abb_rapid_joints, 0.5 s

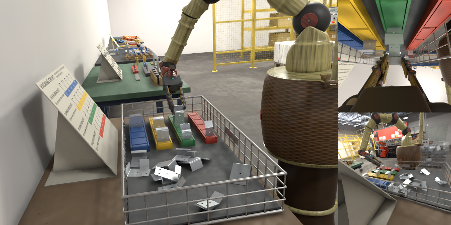R joints 17 49 31 70 42 82 21, 556 35 132, -35 80 -49, -91 -41 -3, 39. Torso joints 289. Base. Camera 264 1210 500, 26 -91 -31, -97 -25 -6
MoveAbsJ [16.7,49.0,30.7,69.6,42.4,82.1,21.1], vmax, fine, tool0;
g_MoveTo 39.1;
Set_torso [288.6];
Set_base [0.0,0.0,0.0];

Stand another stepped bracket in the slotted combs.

MoveAbsJ [17.0,49.7,30.5,69.1,42.4,82.4,22.2], vmax, fine, tool0;
g_MoveTo 29.7;
Set_base [0.1,-0.1,0.0];
